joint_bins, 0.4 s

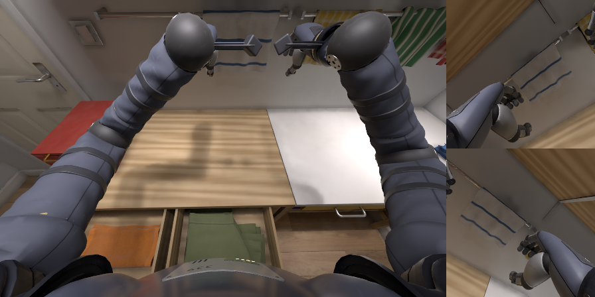R joints 68 39 -37 122 28 -94 47, 588 -190 547, 56 -1 -83, 83 -1 56, 45, tips 15 17 125, 21 77 126, 4 77 125, -12 78 122, -27 80 109. L joints 74 14 -49 113 12 -104 52, 588 35 545, 56 0 -83, -83 0 -56, 46, tips 15 -16 124, 21 -77 125, 4 -77 125, -13 -78 122, -27 -79 109. Torso joints 682. Base. Head 0 52. Camera 125 0 731, 62 0 -79, 0 -100 0

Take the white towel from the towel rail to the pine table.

148 109 123 83 124 148 110 121 128 128 128 128 128 128 128 128 128 128 128 128 128 128 128 142 124 135 87 132 157 113 122 128 128 128 128 128 128 128 128 128 128 128 128 128 128 128 128 128 128 128 128 128
